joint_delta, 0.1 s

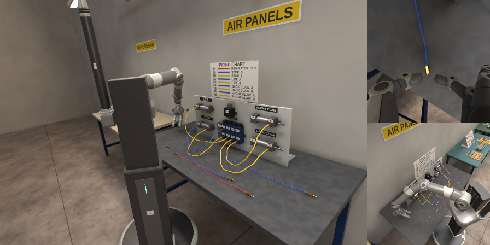R joints 49 83 45 65 -76 63 -173, 669 -286 80, 0 0 -100, -93 36 0, 24, tips 0 -25 158, 30 122 159, 0 23 160, -30 125 157. Torso joints 986. Base. Camera -1199 -206 701, 95 -6 -31, -9 -99 -10

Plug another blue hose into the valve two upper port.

R496500500501500500498499t500500500i500504496m500500500 B500500494
